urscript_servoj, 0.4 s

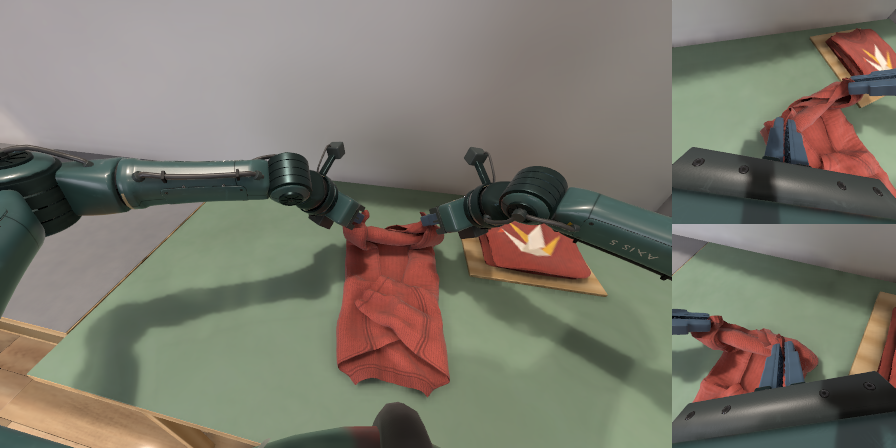R joints 80 42 -83 101 -116 49 27, 580 -84 114, 56 45 -69, 62 -78 0, 5. L joints 89 41 -95 106 59 -46 43, 562 66 113, 58 -42 -70, -58 -81 1, 4. Torso joints 318. Base. Head 11 39. Camera 113 17 457, 76 15 -63, 20 -98 0
servoj([1.3889, 0.7392, -1.4438, 1.7685, -2.0278, 0.8525, 0.4642]) # right
rq_move(243) # right
servoj([1.5552, 0.7084, -1.6642, 1.8438, 1.0258, -0.8100, 0.7470]) # left
rq_move(245) # left
set_torso([0.318])
set_base([0.000, 0.000, 0.0000])
set_head([0.1993, 0.6818])

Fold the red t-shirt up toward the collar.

servoj([1.3827, 0.7760, -1.4400, 1.8440, -2.0481, 0.8657, 0.4949]) # right
rq_move(239) # right
servoj([1.5792, 0.7366, -1.6878, 1.9167, 1.0068, -0.8165, 0.7911]) # left
rq_move(241) # left
set_torso([0.316])
